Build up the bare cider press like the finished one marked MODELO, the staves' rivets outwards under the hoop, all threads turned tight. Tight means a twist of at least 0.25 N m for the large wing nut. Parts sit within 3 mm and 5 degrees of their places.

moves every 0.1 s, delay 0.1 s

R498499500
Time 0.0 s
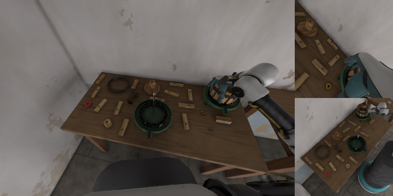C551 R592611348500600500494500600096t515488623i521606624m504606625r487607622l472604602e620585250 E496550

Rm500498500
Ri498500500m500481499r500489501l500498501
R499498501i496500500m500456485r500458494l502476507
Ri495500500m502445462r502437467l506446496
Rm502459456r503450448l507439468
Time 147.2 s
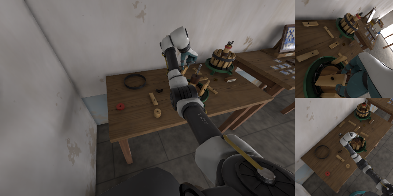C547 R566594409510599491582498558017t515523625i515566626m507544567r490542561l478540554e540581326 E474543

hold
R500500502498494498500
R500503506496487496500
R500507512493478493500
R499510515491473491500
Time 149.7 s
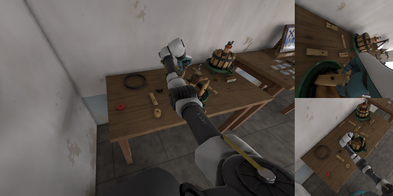C547 R568607416531593482551500586017t515523625i515566626m507544566r490542559l479540553e539581326 E474543

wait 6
R500499498
R500502498
R500507498500500499500
R499509498
R499508498
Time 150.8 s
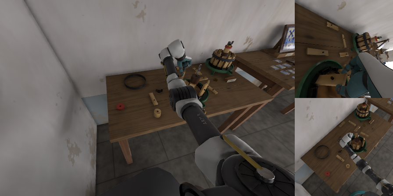C547 R568610416531593482551500586017t515523625i515566626m507544566r490542559l479540553e539582325 E474543

R499505498
hold
hold
R499498498
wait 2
Rt500504499i500497499
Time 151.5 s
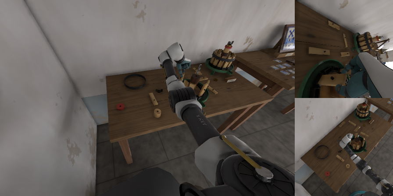C547 R568612416531593482551500586017t515523625i515566626m507544566r490542559l479540553e539583325 E474543

Rt499500500i500499500
Rt500498500i500502500
Rt500496500i500504500
Rt500495500i500505500
Rt500498500i500505500m500500501r500500501l500500501
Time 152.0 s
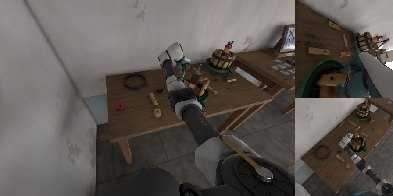C547 R568612416531593482551500586023t514520625i515571626m507544567r490542559l479540553e539583325 E474543

Rm500499504r500500503l500499503
Rt500502500i500501500m500500505r500500504l500499504
R500495498t501502500m500500505l500499504
R499489498m500500504r500500502
R494481497502501501500r500500502
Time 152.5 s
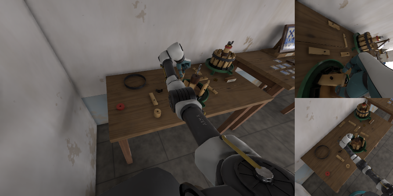C547 R568611416531593482551500586023t515521625i515573626m507544573r490541563l478539558e538582325 E474543

R486474497505502503500l501500501
R474477493509505505500
R462486488513508507500r500499501
R454504480516512507500l500500501
R452518474516515506500r500499501
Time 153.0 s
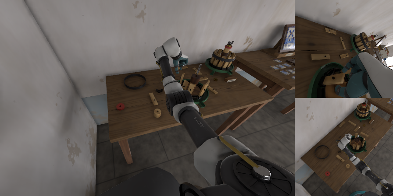C547 R557604414524597492557492582023t515521625i515573626m507543574r490541565l479539559e536586324 E474543

R456532467515518506500
R460540463513520506500
R463545460512521507500
R465545460511521509500
R465545458511521513500
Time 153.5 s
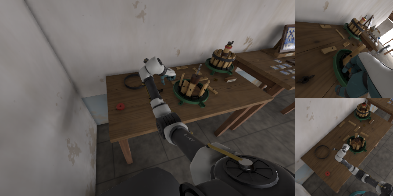C547 R535624397513599511582483554023t515521625i515573626m507543574r490540566l479539560e525610306 E474543

R466540459511520517500
R471531464510517518500
R477521472507513515500
R486512482504509510500
R493504492
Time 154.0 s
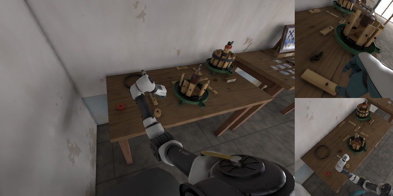C547 R522638383494597524595499530023t515521625i515573626m507543574r490540566l479539560e521621292 E474543

hold
hold
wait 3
R499498499
R499499500
hold
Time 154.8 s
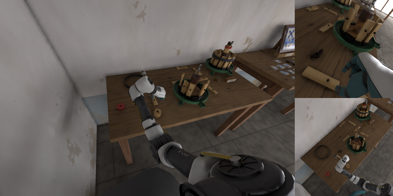C547 R522638383493597524596500529023t515521625i515573626m507543574r490540566l479539560e520621291 E474543

hold
hold
R500504498t500497500i500503500
R500512498501500501500
R500523498
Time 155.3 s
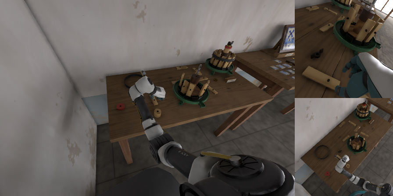C547 R522641383493597525596500529026t515519625i515576626m507543574r490540566l479539560e521621291 E474543

R500528498
R500529498
R499525498
R499517498
R499509498
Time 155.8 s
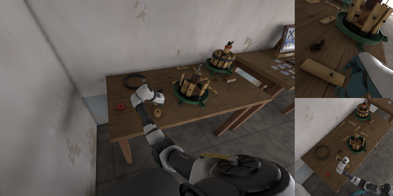C547 R521653383492597525596500529027t515518625i515576626m507543574r490540566l479539560e522624287 E474543

R500503499
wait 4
R499498499
Rt500499499
hold
hold
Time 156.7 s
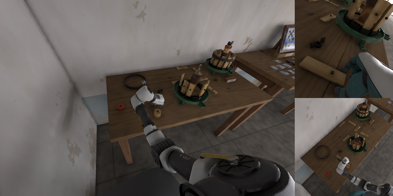C547 R521654383492597525596500529028t515517624i515576626m507543574r490540566l479539560e522624287 E474543

hold
R500498499t500500501
Rt500504501i500494500
hold
Rt500505500i500494500
Rt500505500i500494500
Rt500505500i500494500
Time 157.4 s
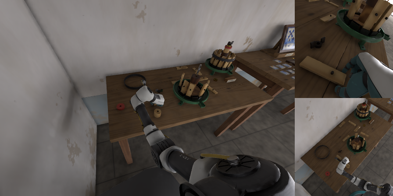C547 R522654383492596525596500529022t515520625i515571626m507543574r490540566l479539560e522624287 E474543

Rt500505500i500493500
Rt500502499i500497499
Rt500503499i501496499m500500499r500500499l500500499
Rm500500498r500500498l500500498
Rm500500497
Ri500497499r500501498l501501498
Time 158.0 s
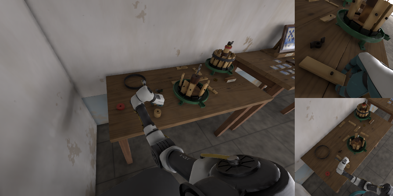C547 R522654383492597525596500529017t515523624i515567626m507544572r490540564l478539558e522624287 E474543

hold
hold
R499490501499499499500
R498481503498499499500
R497466509496500499500
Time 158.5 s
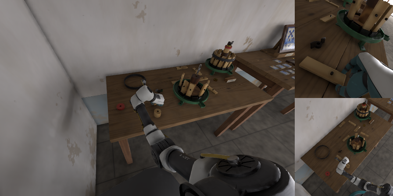C547 R521651384493597524595500530017t515523624i515567625m507543571r490541563l479540557e522623289 E474543

R495456513494500498500
R493448521493500497500
R491448525492500497500
R490452530492500497500
R490459530493500498500
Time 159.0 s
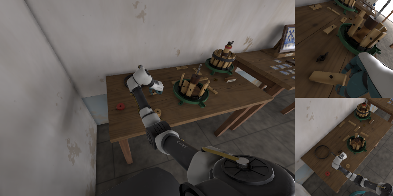C547 R518630393496599512596500530017t515523624i515567625m507543571r490541563l479540557e515607305 E474543

R492469525495500498500
R494479517497500499500
R496488508
R498494502
hold
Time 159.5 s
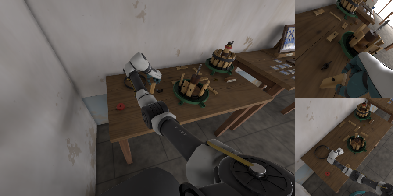C547 R516622401498600507596500530017t515523624i515567625m507543571r490541563l479540557e512593314 E474543

hold
hold
R507493500499494499500t501508499i501493499m500500499r500500499l500500499
R515487501497487498500t501512497i501489497m500500497r500500497l500500498
R531477503494476495500t501513497i501488497l500500498
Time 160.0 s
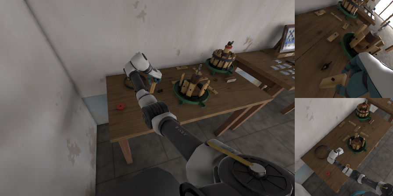C547 R519620401499600505593499536016t515524624i515566626m507544570r490541562l479540556e514595314 E474543

R543469504493467493500i502488497m500500497r499500497l500500498
R554464505493460492500i502488497m500500497r499500497l500501498
R559462505493456492500m500500497l500501498
R561465505494455492500
R559470504496456492500m500501498r500501498l500501498
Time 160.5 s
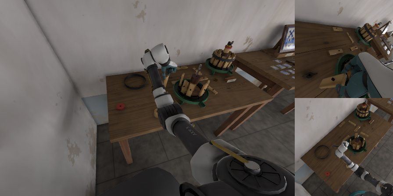C547 R543606404510599496554498584016t515524624i515566625m507544565r490541558l478541553e534599316 E474543

R554477503497459493500
R547484501498464494500
R534492500498473496500m500501498r500501499
R523498499499481497500
R511503498499490499500
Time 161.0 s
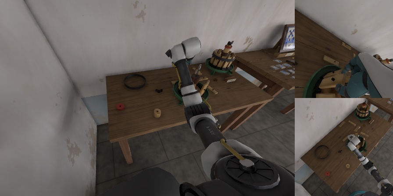C547 R563600405520598501504499600017t515524624i515566625m507545563r490542556l478542551e559597315 E474543

R504504498
R500503498500499500500
hold
R500498499
hold
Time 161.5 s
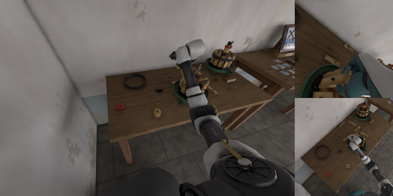C547 R565601405520598501500499600017t515524624i515566625m507545562r490542556l478542551e562598314 E474543

hold
R500500498501499501500
R500502498501499502500
R500505497501499502500
R500507498
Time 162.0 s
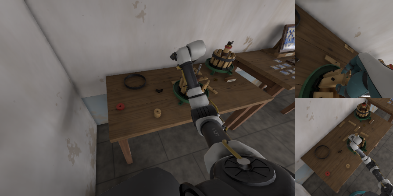C547 R565603405518598502499498600017t515524624i515566625m507545562r490542556l478542551e564598313 E474543

R500508498
R500508499
R499506499
R499504499
R499502498
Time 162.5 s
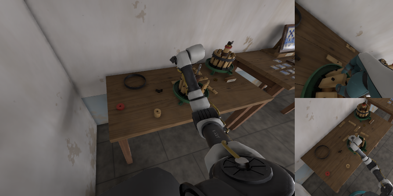C547 R565607405518598502499498600017t515524624i515566625m507545562r490542556l478542551e565600311 E474543

hold
R500498498
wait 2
R499500499
R499503499501499500500
R499507498
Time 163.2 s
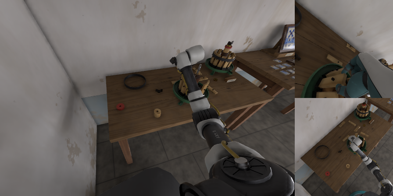C547 R565608405518598502499498600017t515524624i515566625m507545562r490542556l478542551e566601311 E474543

R500508498
R500507498
R500505499
R499502499
hold
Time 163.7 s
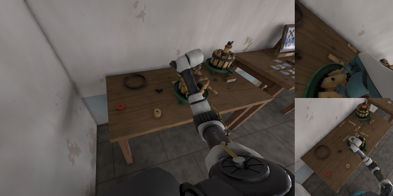C547 R565612405518598503498497600017t515524624i515566625m507545562r490542556l478542551e567602309 E474543

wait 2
Rt500509499i501491498
Rt500503499i500497499
Rt500499500i500501500
Rt500497500i500503500
Rt500496500i500504500
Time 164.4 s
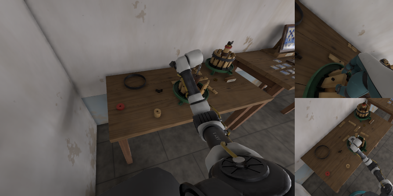C547 R565612405518598503498497600019t515523624i515568626m507545562r490542556l478542551e567602309 E474543

hold
hold
hold
hold
R500493498
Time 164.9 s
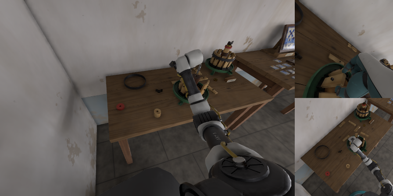C547 R565612405518598503498497600024t515520624i515571625m507545562r490542556l478542551e567602309 E474543

R500487499
R500477501503500500500
R499471504505499501500t500501500i500502500m500499504r500498502l500499501
R500466509506498503500m500499506r500499504l501498505
R502466513506496505500l500499504
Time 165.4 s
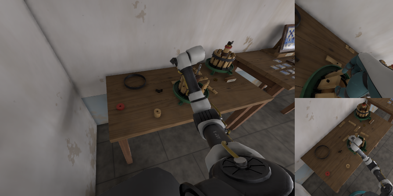C547 R565604406517598507497493600024t515520624i515572625m507545564r490541557l478541552e567599312 E474543

R503471513505496505500t500501500m499500506r500499506
R503478511504496505500m499500505r500499505l501498503
R501488506m500499505r500499505l501498503
Rr500500502l501499503
Rm500500502r500500502
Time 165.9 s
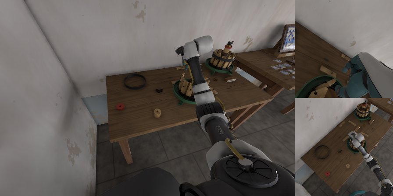C547 R566594412510599514493487599023t515521624i515573626m506543573r490540565l479539558e568593315 E474543

R499498498
Rl500500501
hold
hold
B499499501
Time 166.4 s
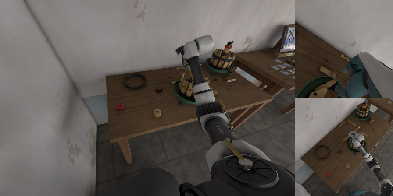C547 R566594412510599514493487599023t515521624i515573626m506544574r490540566l478539560e568593315 E474543

B499497502
B498494504
B497491506
B495488508
B494486509
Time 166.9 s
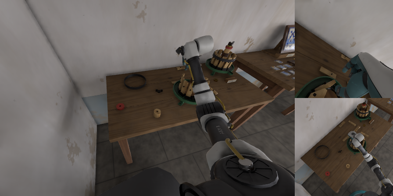C547 R566594412510599514493487599023t515521624i515573626m506544574r490540566l478539560e569593315 E474543

B493483511
B492481513
B491479514
B491476515
B490474517
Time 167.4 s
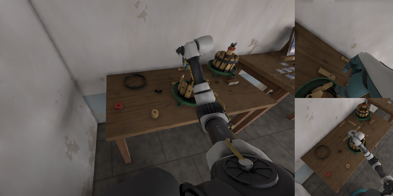C547 R566594412510599514493487599023t515521624i515573626m506544574r490540566l478539560e569593315 E474543

B489471519
B488470520
B488467522
B487466523
B486463524
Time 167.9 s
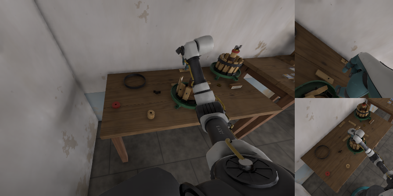C547 R566594412510599514493487599023t515521624i515573626m506544574r490540566l478539560e569593316 E474543

B485462525
B485461526
B484459527
B484458528
B483456529
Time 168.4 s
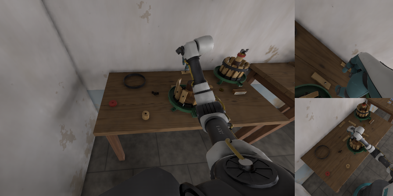C547 R566594412510599514493487599023t515521624i515573626m506544574r490540566l478539560e570593316 E474543

B483455529
B483454530
B483453531
B482452532
B482452532
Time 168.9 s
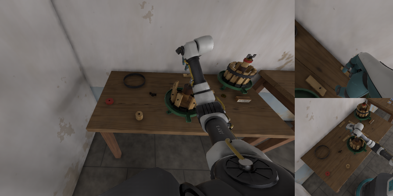C547 R566594412510599514493487599023t515521624i515573626m506544574r490540566l478539560e569593316 E474543

B481451533
B482451532
B482451532
B481450532
B481451532
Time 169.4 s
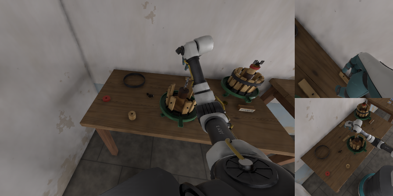C547 R566594412510599514493487599023t515521624i515573626m506544574r490540566l478539560e570593316 E474543

B482452531
B482452532
B482452532
B482453531
B483454530
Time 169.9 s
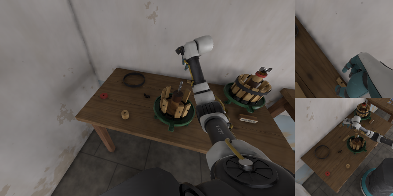C547 R566594412510599514493487599023t515521624i515573626m506544574r490540566l478539560e570593316 E474543

B483456529
B484456529
B484458528
B485459527
B485461526
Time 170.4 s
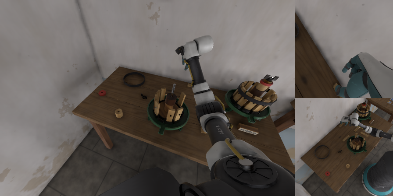C547 R566594412510599514493487599023t515521624i515573626m506544574r490540566l478539560e567593315 E474543

B486463525
B486464524
B487466522
B487467521
B488470520
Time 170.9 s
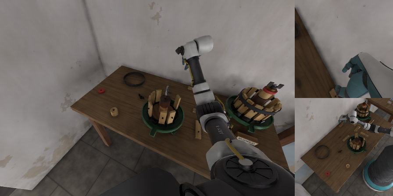C547 R566594412510599514493487599023t515521624i515573626m506544574r490540566l478539560e569593315 E474543

B489472518
B490474517
B491477516
B492479514
B493482512
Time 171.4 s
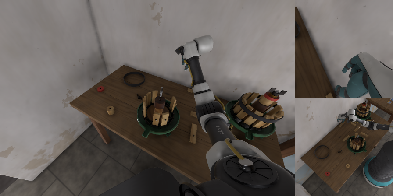C547 R565594412510599514493487599023t515521624i515573626m506544574r490540566l478539560e568593315 E474543

B494484511
B494486510
B495489507
B496492505
B498495504
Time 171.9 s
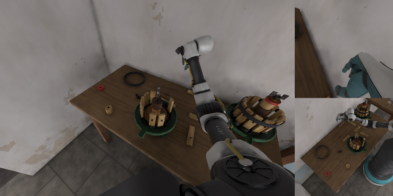C547 R565594412510599514493487599023t515521624i515573626m506544574r490540566l478539560e568593315 E474543

hold
hold
hold
hold
hold
